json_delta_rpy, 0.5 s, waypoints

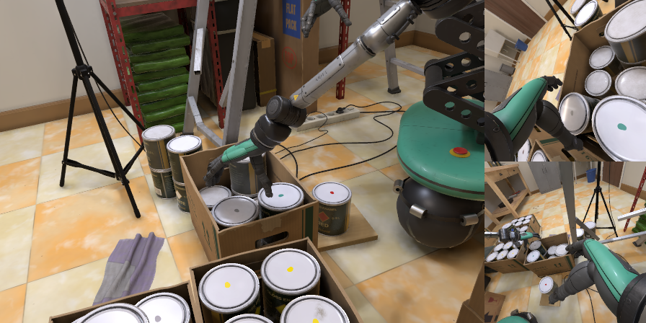R 465 -12 542, -33 68 -65, 93 37 -8, 96, tips 15 -12 123, 21 106 124, 4 106 125, -13 107 122, -28 104 102. L 549 483 290, 2 20 -98, -100 9 0, 96, tips 15 22 117, 21 -116 118, 4 -117 119, -12 -117 116, -28 -114 95. Camera 235 1125 791, 37 -77 -52, -92 -39 -8

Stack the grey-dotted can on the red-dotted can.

{"right": {"position": {"x": -0.1, "y": -0.1, "z": 0.1}}, "left": {"position": {"x": 4.2, "y": 3.8, "z": -65.2}, "rotation": {"roll": 0.1, "pitch": -0.1, "yaw": -4.1}, "thumb": {"thumb_x": 0.0, "thumb_y": 2.0, "thumb_z": -1.0}, "index": {"index_x": 0.0, "index_y": -2.0, "index_z": -1.0}, "middle": {"middle_x": 0.0, "middle_y": -1.0, "middle_z": -1.0}, "ring": {"ring_x": 0.0, "ring_y": -2.0, "ring_z": -1.0}, "little": {"little_x": 0.0, "little_y": -1.0, "little_z": -1.0}}}
